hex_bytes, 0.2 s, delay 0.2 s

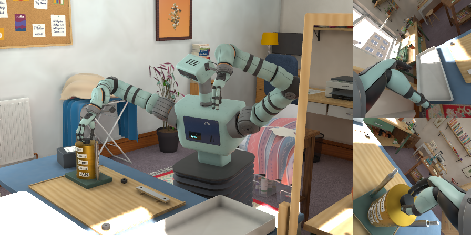R -391 536 1787, -2 100 -1, -61 -2 -79, 32, tips 13 16 104, 18 60 105, 4 61 105. L 153 324 1536, 1 100 0, 28 0 96, 81, tips 13 10 103, 18 -89 104, 3 -90 105. Base. Camera 1557, 0 24 97, 100 -1 0

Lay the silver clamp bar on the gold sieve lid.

8E97ED66380480381E57E800800800800800800800800800800800800800800800000800800800800800800800800800800800800
